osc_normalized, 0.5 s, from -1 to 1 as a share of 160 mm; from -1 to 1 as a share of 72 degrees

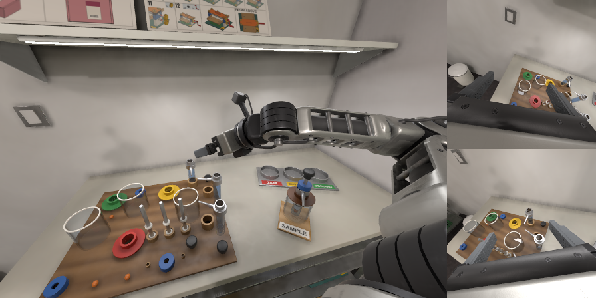R 450 -246 1169, 82 17 -54, 20 -98 0, 110. L 450 247 1309, 82 -17 -54, -20 -98 1, 110. Base. Head -34 29. Camera 115 -51 1370, 73 -49 -48, -56 -83 0

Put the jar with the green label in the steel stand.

[0.102, 0.129, -0.035, -0.006, 0.029, 0.000, -1.00, 0.000, 0.000, 0.000, 0.000, 0.000, 0.000, -1.00, 0.000, 0.000, 0.000, 0.000, 0.000]
